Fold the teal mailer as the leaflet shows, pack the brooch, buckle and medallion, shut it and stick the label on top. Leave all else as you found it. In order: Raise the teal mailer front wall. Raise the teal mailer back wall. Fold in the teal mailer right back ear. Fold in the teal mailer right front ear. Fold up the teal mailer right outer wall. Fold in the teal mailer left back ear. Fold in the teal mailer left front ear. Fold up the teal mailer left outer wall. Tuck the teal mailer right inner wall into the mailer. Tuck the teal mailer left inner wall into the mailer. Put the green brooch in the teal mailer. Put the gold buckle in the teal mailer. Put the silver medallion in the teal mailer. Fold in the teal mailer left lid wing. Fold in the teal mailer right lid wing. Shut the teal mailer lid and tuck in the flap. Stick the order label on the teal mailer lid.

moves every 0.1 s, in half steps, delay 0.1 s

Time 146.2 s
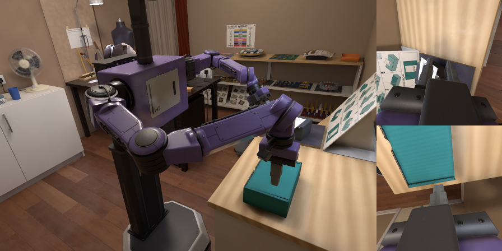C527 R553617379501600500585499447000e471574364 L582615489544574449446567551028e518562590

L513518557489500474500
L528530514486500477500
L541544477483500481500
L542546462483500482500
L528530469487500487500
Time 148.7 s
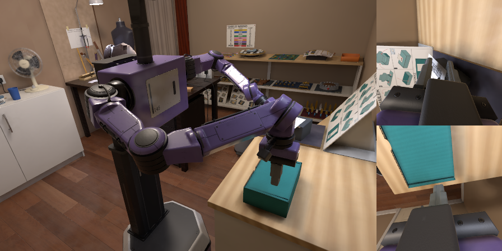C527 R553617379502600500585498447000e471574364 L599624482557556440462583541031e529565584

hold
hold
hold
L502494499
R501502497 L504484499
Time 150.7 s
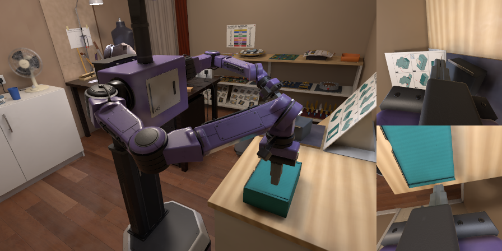C527 R553617379502600499585498447000e471574364 L595602475545560433468580551000e528563584

L434498400505548502500
L434502402505548502500
L433506403505546502500
L434512402503546501500
L435514404501546502500e559496433
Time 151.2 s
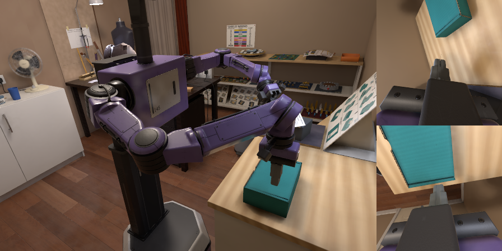C527 R553617379502600499585498447000e471574364 L579603452516563424489577562000e542560572

L435516404500548500500e557502427
L436518406498548501500e554508422
L436518406496546499500e550514419
L439522409492544503500e542524420
L442526410489542504500
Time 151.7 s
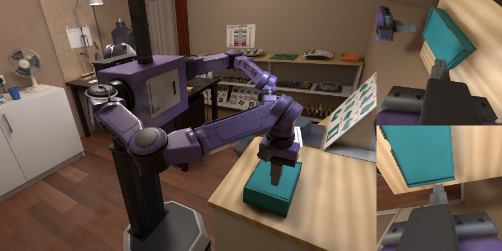C527 R553617379502600500585498447000e471574364 L564607430486562423512578561000e555562554

L443530414485542505500
L443530414485540505500
L443530416483540506500
L447528421485538505500
L465520447489526504500
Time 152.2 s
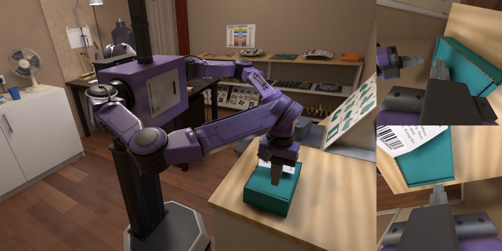C527 R553617379502600500585498447000e471574364 L550614410458552426527585545000e560573533

hold
R499498503
hold
L501500502
hold
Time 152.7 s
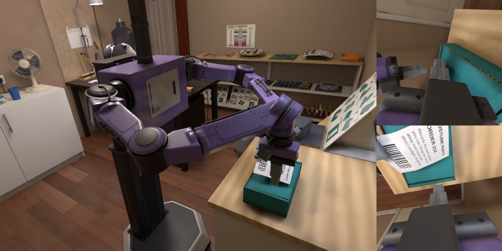C527 R553617379502600500585498447000e471574363 L549615407454550427528587541000e560576529

L499502498
R508504512 L500512500
R526512540 L503530501
R541520564e545506544 L503544503
R547524575500502500500e552508554 L506548504
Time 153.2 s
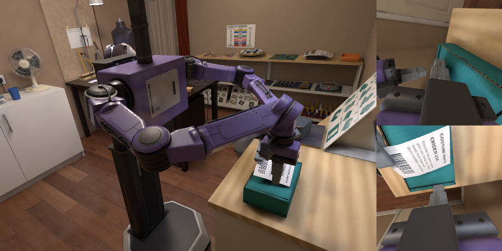C527 R557619385501600500585499447000e475575368 L549620407454550427528587541000e559578528

R542526566e543510551 L506542506
R530530549e531512540 L504534507
R515536526e514514523 L504522505
R506540511e504520511
R501534502500500500500
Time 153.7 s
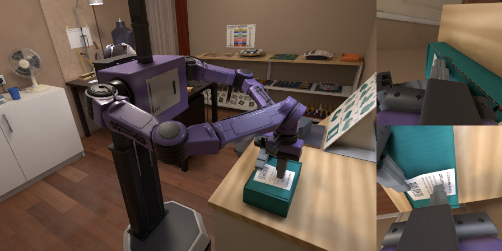C527 R564626395501600500584499446000e482578376 L550627408454550427528587541000e558581529

R501520502 L501494502
R501508502 L501492504500500500513
R500510500
R500510500 L506496513
L518494528
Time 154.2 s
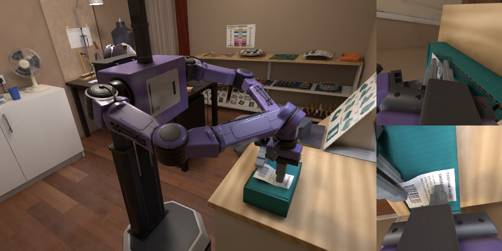C527 R564629395501600500584499446000e482579377 L550626408454550427528587541013e559581529

L529492547
L535490553502500499500e495496542
L535482553511500494500
L537466551523498488500
L535462541534488495507
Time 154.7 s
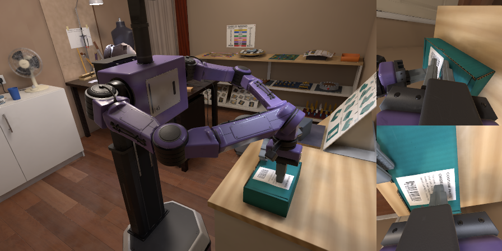C527 R564629395501600500584499446000e482579376 L558622420456556430531583547013e558576538

L529476522539470510500
L523494500539456527516
L519502489537448534500
L520504485536444538510
L518506485535442539500e506468475
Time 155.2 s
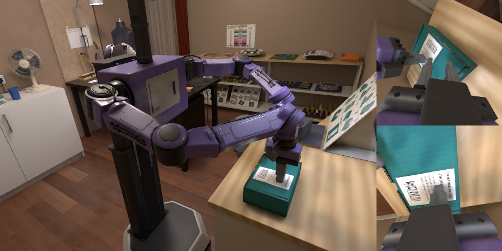C527 R564629395501600500584499446000e482579376 L563619422466569436496566575040e560565536

L518506485535442539511e504470473
L519506487535442539500e504472469
R501508497 L518506485536442538510
L518508485536442538500
L518508483534442537511
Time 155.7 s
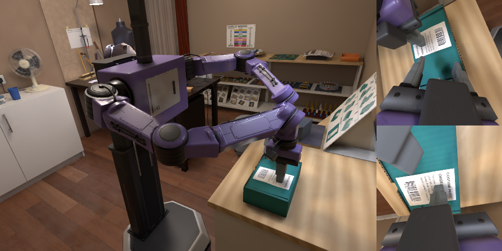C527 R564629395501600500584499446000e482579377 L567620418472577443443534574061e561557528

L520508485534444537500
L517516488528452533510
L512530492520468523500
L506540494510482511500
L503536497
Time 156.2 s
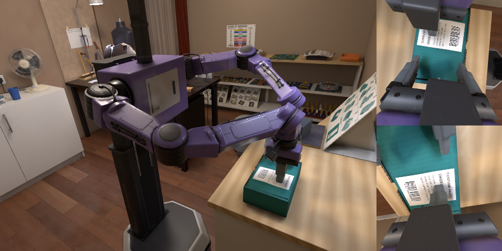C527 R564629395501600500584499446000e482579377 L570625416472582450416505555082e561554519

L502530499
L502526499
L502526499500502500503
hold
L502526499
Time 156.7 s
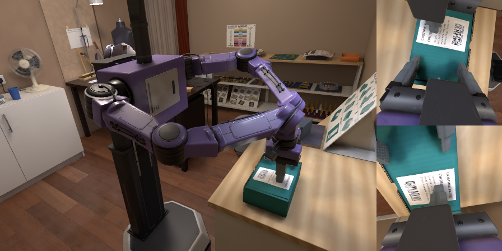C527 R564629395502600499584498446000e482579377 L570628416471581449416504554083e561556519

R501508497
hold
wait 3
R511508501
R530508509
R548508515
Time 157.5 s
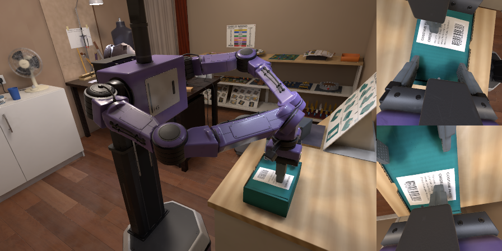C527 R565629396501600500584499446000e483578378 L570628416471581449416504554084e561556518

R555508519 L500526500
R538508506
R511508482
R488508460
R474508443 L496526499
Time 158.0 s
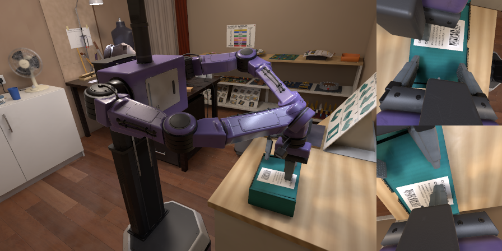C527 R570629396501600500584499446000e487576384 L571628416472581449415504553084e561556518

R467508448 L496526499503502497500
R462508462
R466510486
R475510508
R493510528
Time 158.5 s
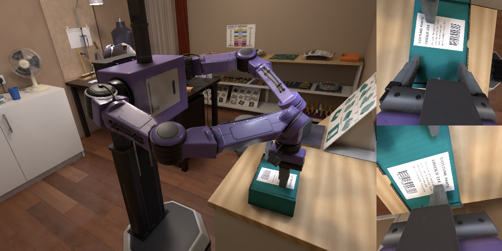C527 R563629390502600499584498446000e480577374 L571628416472582449416504553084e561556518

R511510543
R525510555
R534508560
R524508557
R499510547
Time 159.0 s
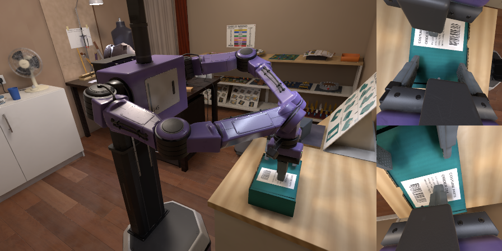C527 R567629400501600499584498446000e485575380 L571628416472582450416504554084e561555518

R478510527
R468508498
R465508472
R467508454
R466508450
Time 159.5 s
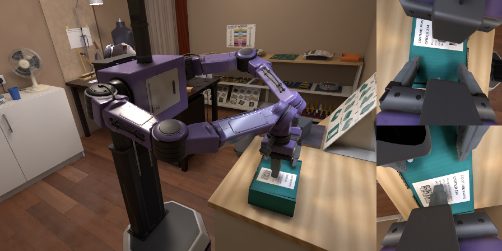C527 R560629400502600500584498446000e480576373 L571628416472581449416504554084e561556518

R465510455 L497526499
R465510472
R467510497
R480510522
R501510540
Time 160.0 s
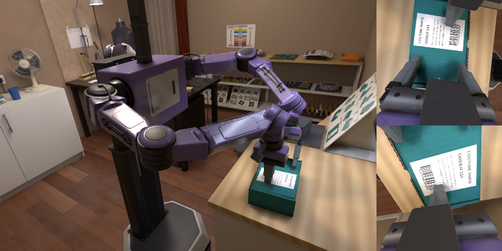C527 R553630396502600499584498446000e474575367 L571628416472582450416504554084e561556518

R519510550
R532510557
R527508554 L497526499
R511510549
R490510533
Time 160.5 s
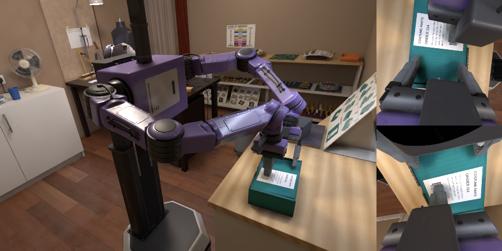C527 R557630407501600499584498445000e480573373 L570628416472582450416504554084e561556518

R476508515
R469508490
R467508467
R469508452
R468508445 L497526499
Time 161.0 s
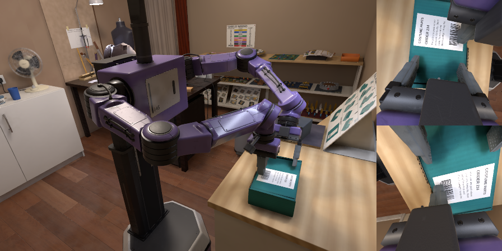C527 R550630405502600500584498446000e475573367 L571628416471581449416504554084e561556518

R474508454
R485508469
hold
hold
hold
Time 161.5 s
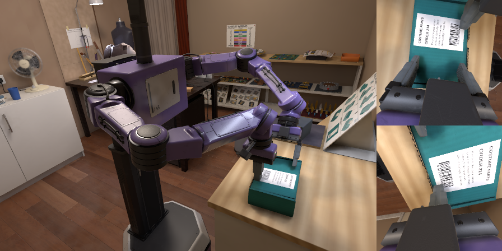C527 R547630400502600500584499446000e471572363 L570628416472581449416504554084e561556518

R506492494e503502503
R519478493
R550478498501496502500
R580488500499494503500
R600498501499492503500e569498578 L497526499
R606500500500492500500e572498592
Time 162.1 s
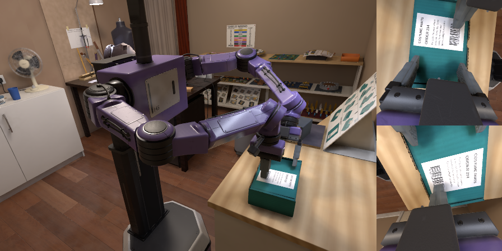C527 R556626399500600500585500448000e480571372 L570628416472582450416504554084e561556518

R599502500500492500500e568500606
R589504499500492500500
R559516501
R528526497
R502524482
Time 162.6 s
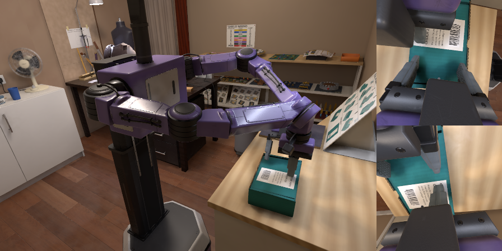C527 R575628399498600500588502453000e493570394 L570628416472581449416504554084e561556518

R489514468
R482510453
R481510450
R477510446
R477510446 L497526499
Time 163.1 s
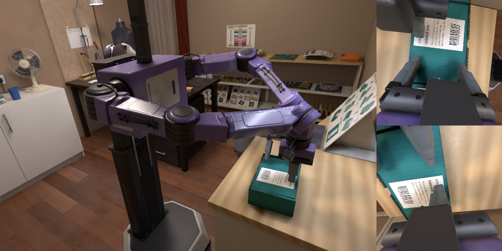C527 R572629393500600500588500453000e488571384 L570628416472581449416504554084e561556518

R483510457
R491510474
hold
hold
hold
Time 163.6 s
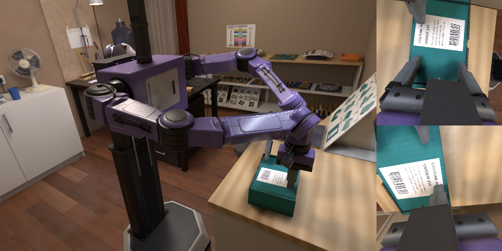C527 R569629388500600500588500453000e486571380 L570628416472581449416504554084e561556518

R499482492e499498498 L497496499
R499458492 L497468503504498499500
R490440491503506501500 L501446515506490500500
R473438490506512498510 L504438530513482500500
R452446483511522496500 L506446547519474500500e491446529
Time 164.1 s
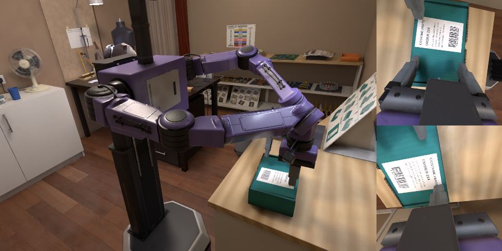C527 R568622386499600501587501451000e484568376 L571622417473583451414502551085e560549521

R440456474516528497525 L509454550523470500497
R435462465518532498500e428498426 L511460551526468502500
R433462466518532498518 L512462553527468504500
R432462468518532496500 L511460556527466504500
R431460471518532496517 L509460558526466502500
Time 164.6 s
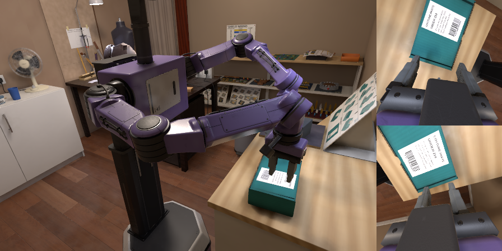C527 R554611379505599512574505433045e467566359 L573611429483591462404494527082e556536527

R432460468518532498500 L511460556528466501500
R436462469518530498500 L509462552527468504500
R457476479513520500500 L508474535518478502500
R480490490506510500500 L503490516
R496498499 L501500504
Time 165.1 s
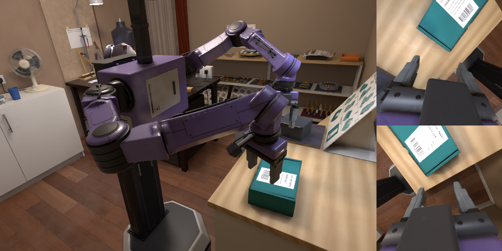C527 R541603373512597522558511419062e452563351 L575603440490596475401490502082e552527529

R500502500500500500518 L502502499503500501497
hold
hold
hold
R500500500
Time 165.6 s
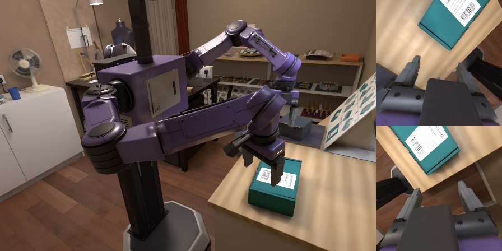C527 R541603373512597522558512419080e452563351 L575603440489597477401489502079e552527528

hold
L501500502
R500500500
hold
hold
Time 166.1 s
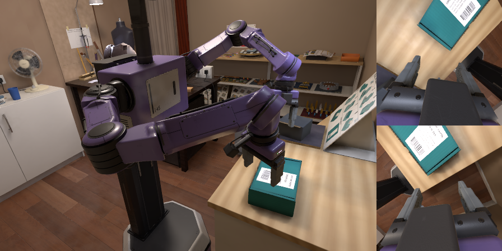C527 R541603373512597522558512419080e452563351 L575603440489597477401489502079e552527529

hold
hold
hold
hold
hold
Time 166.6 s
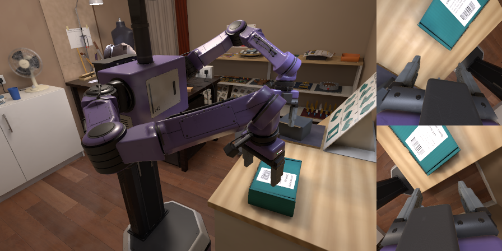C527 R541603373512597522558512419080e452563351 L575603440489597477401489502079e552527529

done
